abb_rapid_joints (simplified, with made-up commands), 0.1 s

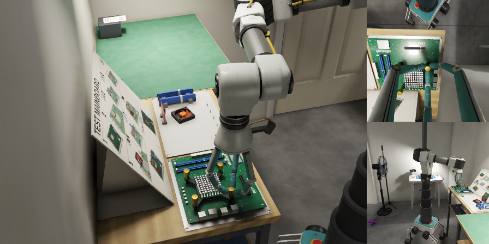R joints 81 -8 -96 104 79 -88 18, 347 250 57, 0 0 -100, -9 100 0, 10, tips 0 -12 199, 10 5 199, -10 5 199. Torso joints 413. Camera 211 796 681, 33 -73 -60, -92 -38 -6
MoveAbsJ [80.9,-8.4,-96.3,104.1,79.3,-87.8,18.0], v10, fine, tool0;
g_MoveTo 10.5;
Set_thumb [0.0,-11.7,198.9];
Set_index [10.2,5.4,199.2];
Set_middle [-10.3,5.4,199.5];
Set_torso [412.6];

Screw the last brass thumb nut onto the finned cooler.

MoveAbsJ [78.6,-8.2,-94.6,104.2,77.5,-90.3,53.1], v100, fine, tool0;
g_MoveTo 0.0;
Set_thumb [0.0,0.5,194.5];
Set_index [-6.3,-3.2,192.5];
Set_middle [5.8,-3.9,192.6];
